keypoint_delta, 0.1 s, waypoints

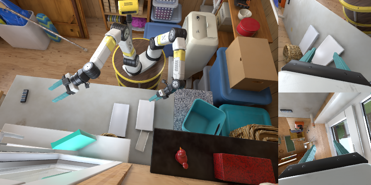R -486 784 321, -86 26 -44, 46 0 -89, 72. L 125 1147 427, -59 79 -14, 73 60 33, 72. Camera 1310, 0 92 39, 100 0 0

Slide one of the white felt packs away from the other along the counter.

R441502541502503496504502497 L450538457500500494500499497
